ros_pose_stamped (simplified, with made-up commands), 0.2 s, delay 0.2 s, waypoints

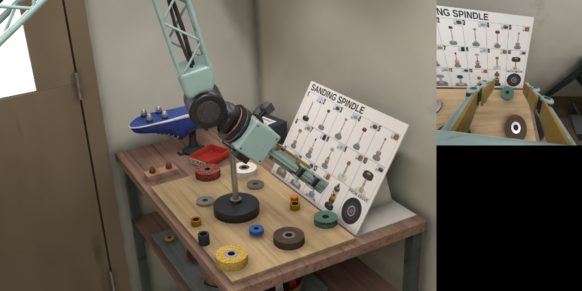R 961 115 158, 72 -10 -68, -13 -99 0, 85. Camera 225 -1036 858, 36 84 -41, 90 -43 -8
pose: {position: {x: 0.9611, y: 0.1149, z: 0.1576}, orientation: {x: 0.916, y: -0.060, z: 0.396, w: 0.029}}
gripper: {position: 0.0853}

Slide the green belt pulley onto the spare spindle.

pose: {position: {x: 0.9777, y: 0.1127, z: 0.0979}, orientation: {x: 0.914, y: -0.066, z: 0.399, w: 0.030}}
gripper: {position: 0.0816}
